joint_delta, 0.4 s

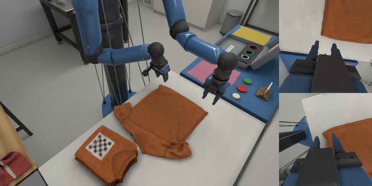R joints -31 -11 121 17 -98 -54, 320 7 90, 1 34 -94, 100 -1 0, 44. L joints -20 33 68 0 -100 -71, 596 35 106, 0 0 -100, -100 1 0, 44. Torso joints 729. Base. Camera 720 -577 738, -47 47 -75, 71 70 0

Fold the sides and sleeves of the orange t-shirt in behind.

R500500496500503498500 L500502489500509500500 B500499500
